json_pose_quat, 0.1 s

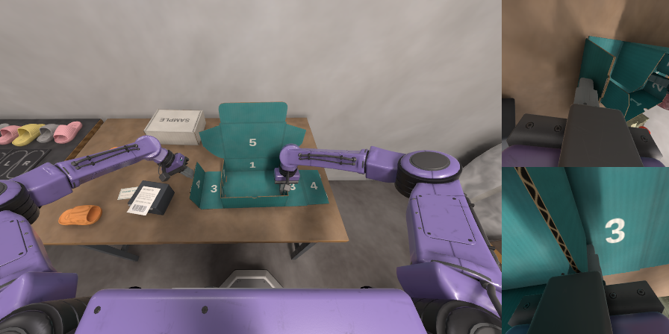R 492 -143 16, -11 0 -99, 1 -100 0, 7. L 535 250 67, 2 -52 -85, 3 -85 53, 0. Base. Head 0 53. Camera 120 1 672, 61 0 -79, 0 -100 0
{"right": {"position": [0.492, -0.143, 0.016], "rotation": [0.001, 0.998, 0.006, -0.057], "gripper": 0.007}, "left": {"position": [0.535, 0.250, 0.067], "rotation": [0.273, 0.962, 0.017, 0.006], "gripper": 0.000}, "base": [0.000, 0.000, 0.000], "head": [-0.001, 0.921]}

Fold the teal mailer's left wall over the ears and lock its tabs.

{"right": {"position": [0.490, -0.143, 0.002], "rotation": [0.002, 0.998, 0.006, -0.062], "gripper": 0.005}, "left": {"position": [0.536, 0.245, 0.040], "rotation": [0.304, 0.953, 0.017, 0.006]}}
